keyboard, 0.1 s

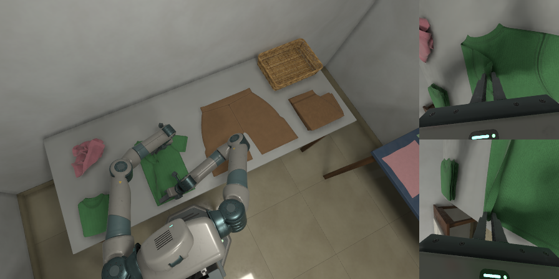R -241 1492 135, -64 70 -31, 64 71 30, 13. L -315 1489 434, -45 87 -21, 78 50 37, 15. Base. Camera 1519, 3 94 33, 100 -3 0

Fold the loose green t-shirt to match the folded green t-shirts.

R> d1 r2 w1 i1 l1 z19 L> d2 r2 w1 z16
